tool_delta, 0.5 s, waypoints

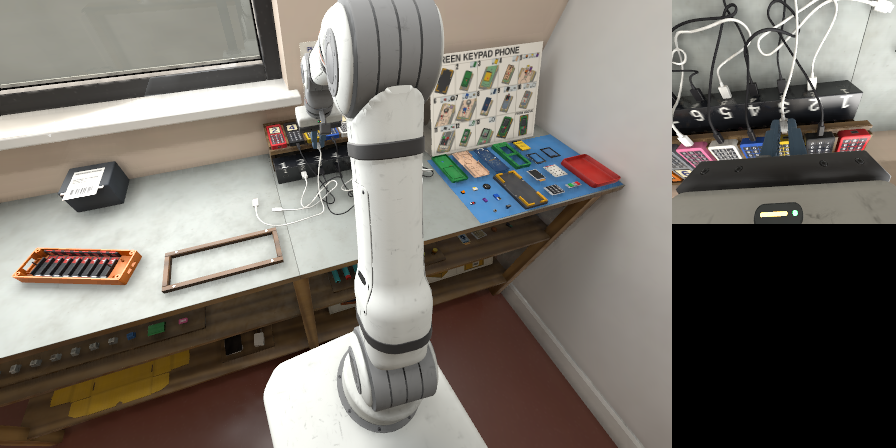R -51 457 685, -7 96 26, -96 1 -29, 11. Base. Camera 572, 0 77 64, 100 0 0

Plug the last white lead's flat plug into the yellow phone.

R488501503500500500489 B500500500
